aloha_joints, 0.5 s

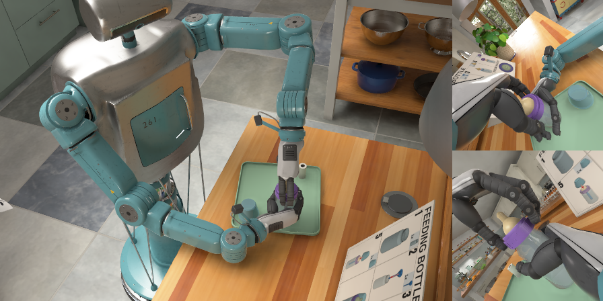R joints 45 -2 -24 51 104 -61 -2, 532 91 73, -46 89 -1, 89 46 0, 18, tips 15 26 123, 21 66 124, 4 52 124. L joints 104 30 -99 91 89 -49 13, 546 53 129, -1 1 -100, -64 77 1, 67, tips 15 -5 125, 21 -88 125, 4 -88 125. Torso joints 337. Base. Camera 1025 -592 1067, -52 49 -70, 73 68 -6
[1.807, 0.528, -1.733, 1.595, 1.545, -0.848, 0.233, 0.70, 0.015, -0.005, 0.125, 0.021, -0.088, 0.125, 0.004, -0.088, 0.125, 0.781, -0.037, -0.420, 0.890, 1.811, -1.058, -0.039, 0.19, 0.015, 0.026, 0.123, 0.021, 0.066, 0.124, 0.004, 0.052, 0.124, 0.337, 0.000, 0.000, 0.000]

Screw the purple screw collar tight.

[1.863, 0.337, -1.778, 1.674, 1.092, -1.343, 1.533, 0.71, 0.015, -0.005, 0.125, 0.021, -0.089, 0.125, 0.004, -0.088, 0.125, 0.781, -0.035, -0.421, 0.895, 1.810, -1.057, -0.034, 0.04, 0.016, 0.033, 0.122, 0.021, 0.064, 0.124, 0.004, 0.050, 0.124, 0.336, 0.000, 0.000, 0.000]
